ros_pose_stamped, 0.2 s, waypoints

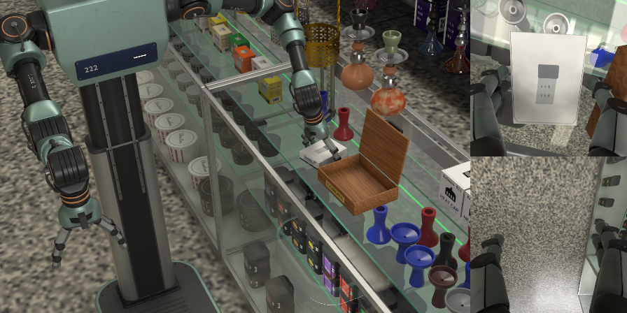R 657 -236 1190, 0 0 -100, 0 100 0, 126, tips 0 -75 146, 12 74 147, -12 74 147. L 261 565 935, -7 25 -96, 97 23 -1, 113, tips 0 66 146, 12 -64 147, -12 -65 146. Camera 1886 -327 2253, -77 28 -58, 39 92 -7
right_pose: {position: {x: 0.6571, y: -0.2365, z: 1.1899}, orientation: {x: 0.000, y: -1.000, z: 0.001, w: 0.001}}
right_gripper: {position: 0.1261}
right_thumb: {thumb_x: 0.0000, thumb_y: -0.0749, thumb_z: 0.1456}
right_index: {index_x: 0.0115, index_y: 0.0736, index_z: 0.1467}
right_middle: {middle_x: -0.0115, middle_y: 0.0736, middle_z: 0.1467}
left_pose: {position: {x: 0.2615, y: 0.5646, z: 0.9353}, orientation: {x: -0.613, y: -0.778, z: -0.080, w: 0.106}}
left_gripper: {position: 0.1135}
left_thumb: {thumb_x: 0.0000, thumb_y: 0.0659, thumb_z: 0.1457}
left_index: {index_x: 0.0115, index_y: -0.0643, index_z: 0.1470}
left_middle: {middle_x: -0.0115, middle_y: -0.0651, middle_z: 0.1464}

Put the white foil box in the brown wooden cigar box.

right_pose: {position: {x: 0.6571, y: -0.2365, z: 1.1899}, orientation: {x: 0.000, y: -1.000, z: 0.001, w: 0.000}}
left_pose: {position: {x: 0.2615, y: 0.5645, z: 0.9354}, orientation: {x: -0.613, y: -0.778, z: -0.080, w: 0.106}}
left_gripper: {position: 0.0970}
left_thumb: {thumb_x: 0.0000, thumb_y: 0.0539, thumb_z: 0.1457}
left_index: {index_x: 0.0115, index_y: -0.0532, index_z: 0.1470}
left_middle: {middle_x: -0.0115, middle_y: -0.0531, middle_z: 0.1464}
